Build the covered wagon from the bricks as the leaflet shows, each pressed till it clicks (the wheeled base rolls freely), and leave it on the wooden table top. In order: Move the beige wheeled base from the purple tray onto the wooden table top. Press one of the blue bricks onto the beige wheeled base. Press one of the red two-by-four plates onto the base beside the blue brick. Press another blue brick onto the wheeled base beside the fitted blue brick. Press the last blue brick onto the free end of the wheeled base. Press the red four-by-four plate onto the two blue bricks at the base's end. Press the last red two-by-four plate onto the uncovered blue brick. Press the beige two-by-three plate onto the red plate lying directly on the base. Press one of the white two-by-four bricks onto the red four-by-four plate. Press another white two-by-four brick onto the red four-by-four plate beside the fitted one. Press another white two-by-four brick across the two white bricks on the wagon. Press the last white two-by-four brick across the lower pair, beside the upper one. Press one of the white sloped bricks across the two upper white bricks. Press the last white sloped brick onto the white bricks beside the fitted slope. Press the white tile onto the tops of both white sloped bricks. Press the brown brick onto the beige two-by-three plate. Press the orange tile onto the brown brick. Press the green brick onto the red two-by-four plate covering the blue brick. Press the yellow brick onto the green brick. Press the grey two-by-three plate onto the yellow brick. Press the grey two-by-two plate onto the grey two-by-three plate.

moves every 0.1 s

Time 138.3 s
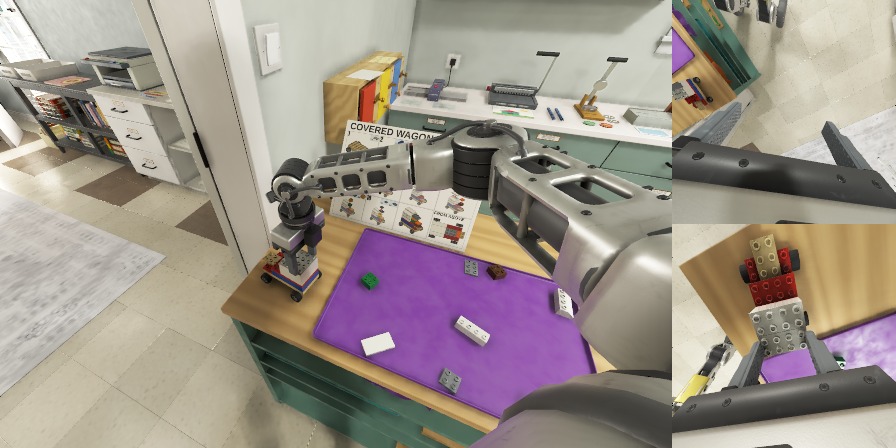C542 R481615345499600501556500583056e548542326 L399537273500600500408500461110e374507211 E476542

hold
R502511498499500499500
R500502499500500500511
R499500500
hold
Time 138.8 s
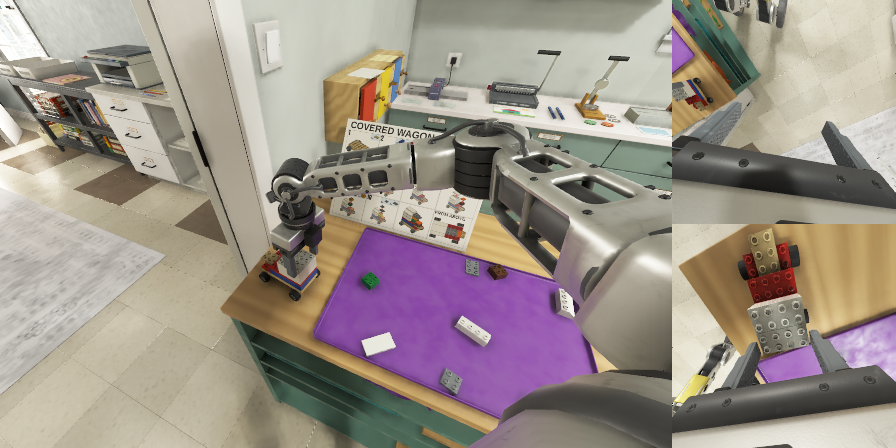C543 R481615344499600501556500583067e549542325 L399537273500600500408500461110e375506210 E476542

hold
R500497500
R501486501
R504474500500500500494e506483502
R519471498500499500500
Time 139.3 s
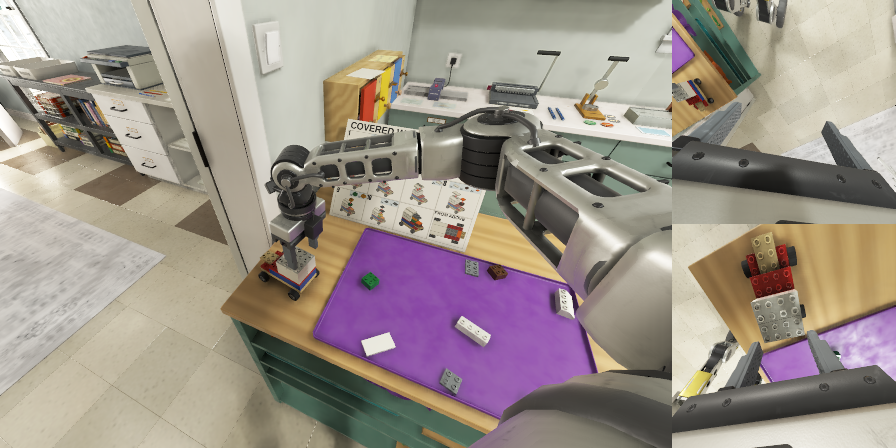C543 R482608344499600501556500583061e550538326 L399537273500600500408500461110e375506210 E476542

R536477497
R548489497
R552500496
R553507495499499499500
R553509495
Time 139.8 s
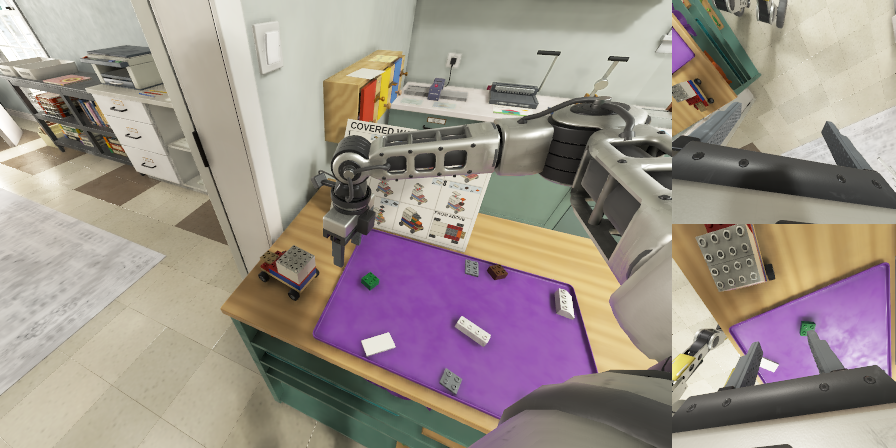C543 R506605342499600501555500583061e574534321 L399537273500600500408500461110e375507210 E476542

R554509495
R554509495500499500500
R554510496
R553510496
R553509495499499499500
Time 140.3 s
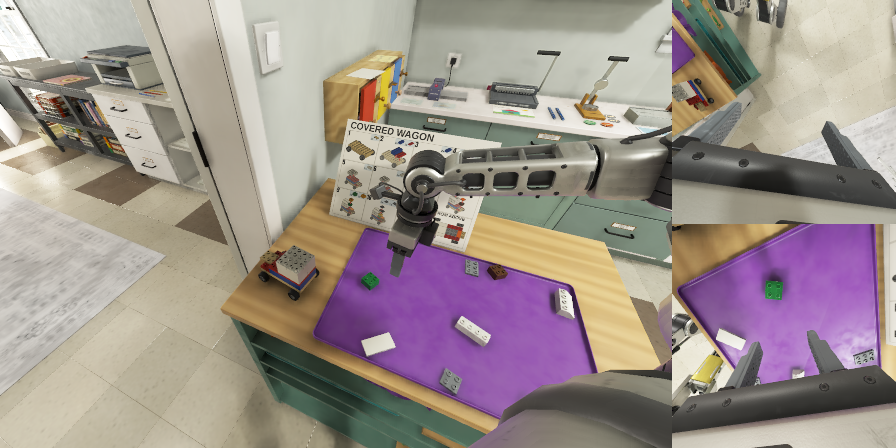C543 R537610339499600501554500584061e597535307 L399537273500600500408500461110e375507210 E476542

R553509495
R553509496500499500500
R554509496
R554509495
R553509495500499499500
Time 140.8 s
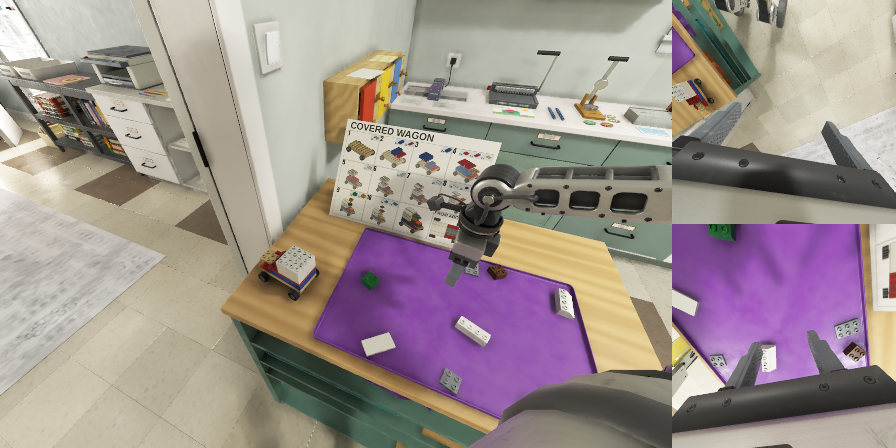C543 R566615335499600501553500585061e612534289 L399537273500600500408500461110e375507210 E476542

R553509496
R553509496
R554509496500499500500
R554509495e509498477 Le500499500
R553509495e507500480
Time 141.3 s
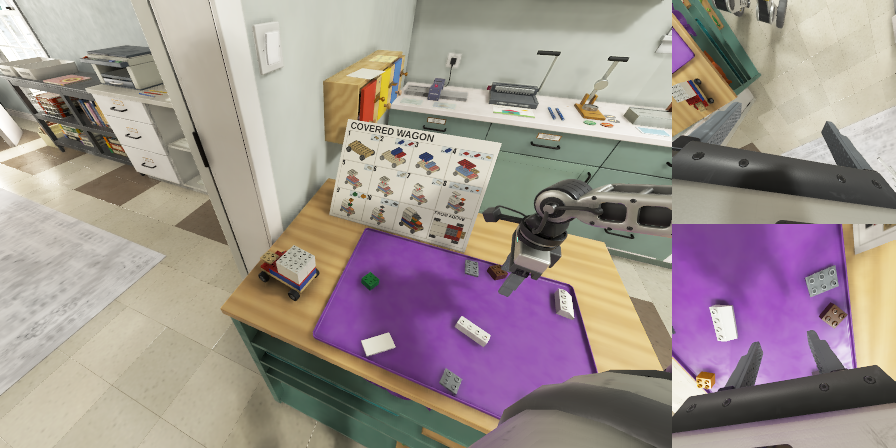C543 R592619333500600500551500586061e619531274 L399537273500600500408500461110e375507210 E476542

R552509496500499500500
R554509496
R554509495
R552510496
R548511496500499499500
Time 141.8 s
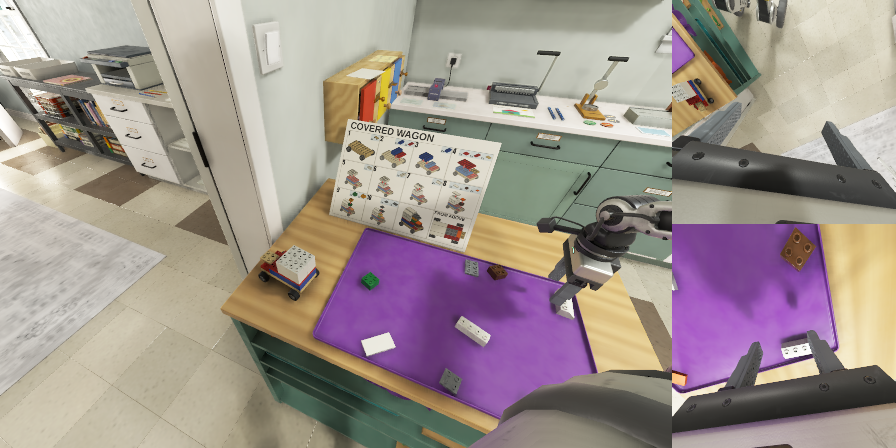C543 R620624330499600500551500586061e620531269 L399537273500600500408500461110e375507210 E476542

R537512497
R525512498500499500500
R513508499
hold
hold
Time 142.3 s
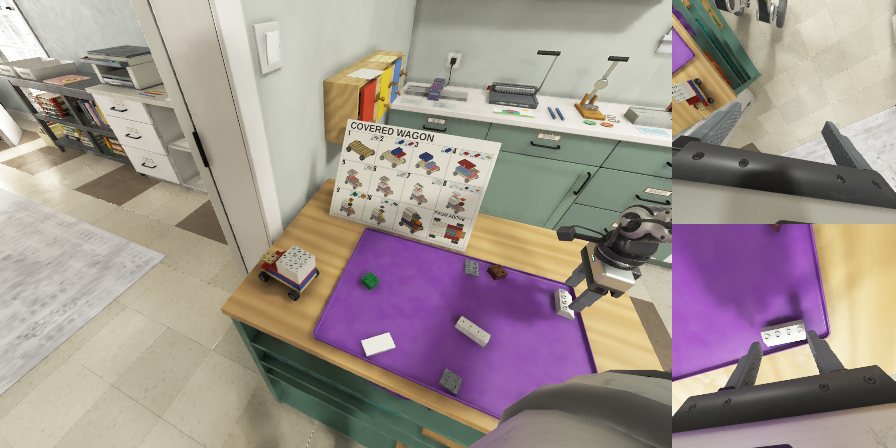C543 R632629329500600500549500587061e619531272 L399537273500600500408500461110e375507210 E476542

hold
R499505501
R499510501
R499511500500501499500
R500508500
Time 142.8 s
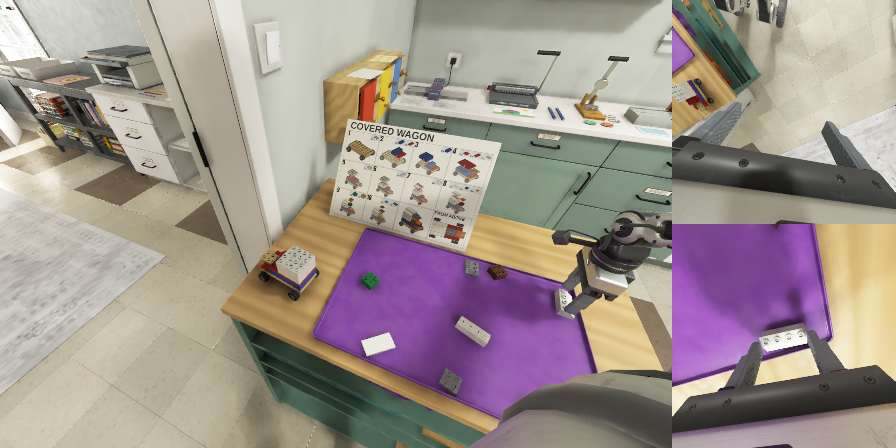C543 R632632329500600500550500586061e619532274 L399537273500600500408500461110e375507210 E476542

R499504500500500500500
R500502500
R500501500
hold
R500500500500500500460
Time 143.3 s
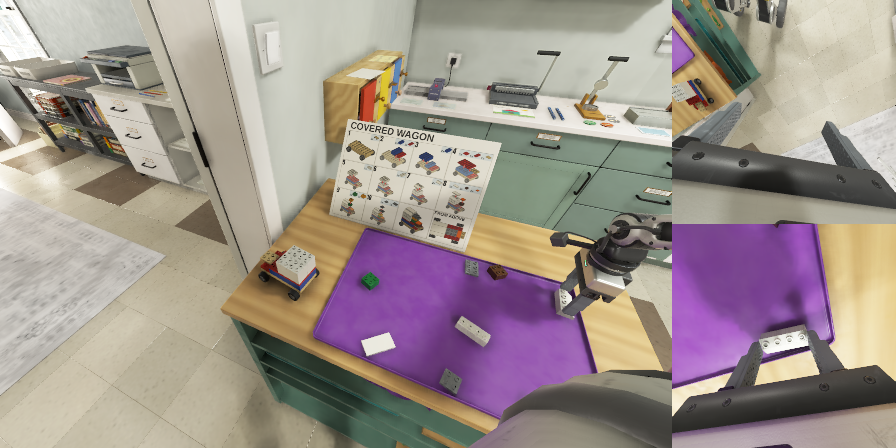C543 R632633329500600500550500587057e618532275 L399537273500600500408500461110e375507210 E476542

R500500500500500500460
R500500500500500500490
R500500500500500500490
R498499500500501500490
R488493501500505500500
R477487502500509500500e503498488
R463485503500512500500e502499490
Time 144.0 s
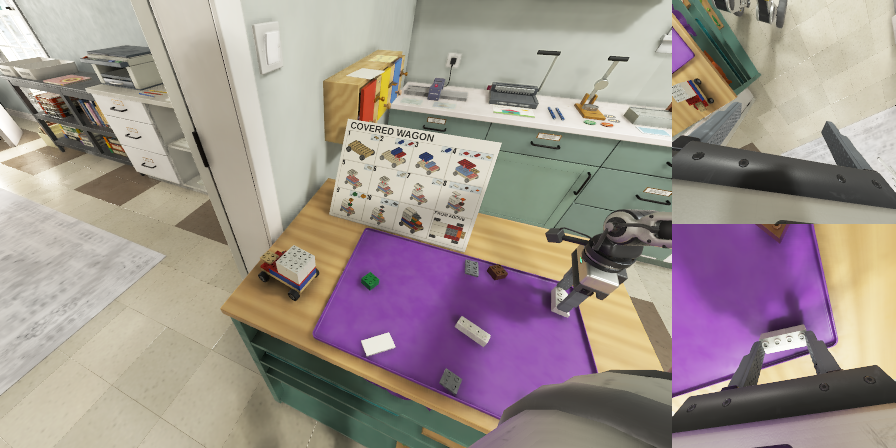C543 R628631329500600500554500584056e619532272 L399537273500600500408500461110e375507210 E476542

R452487505500515500500e501499496
R447489505500516500500e499500502
R446490504500516500500
R446490505500515501500
R446490504500515501500
